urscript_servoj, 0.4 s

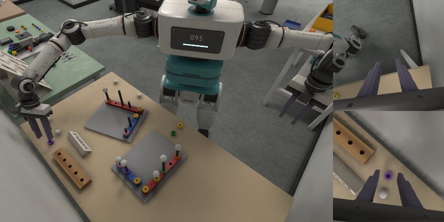R joints 81 75 -97 61 -78 58 -20, 502 -621 67, 30 2 -95, 5 -100 -1, 45. L joints 96 92 -80 126 -80 103 -2, 310 400 228, 0 0 -100, 60 80 0, 37. Torso joints 345. Base. Camera 837 20 804, -62 -13 -77, -20 98 0
servoj([1.4088, 1.3066, -1.6989, 1.0663, -1.3548, 1.0114, -0.3459]) # right
rq_move(165) # right
servoj([1.6715, 1.6009, -1.3887, 2.1938, -1.4034, 1.8010, -0.0333]) # left
rq_move(180) # left
set_torso([0.345])
set_base([0.000, 0.000, 0.0000])

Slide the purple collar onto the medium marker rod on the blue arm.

servoj([1.3829, 1.3004, -1.7034, 1.0621, -1.3499, 0.9758, -0.3505]) # right
set_base([0.000, 0.000, -0.0001])
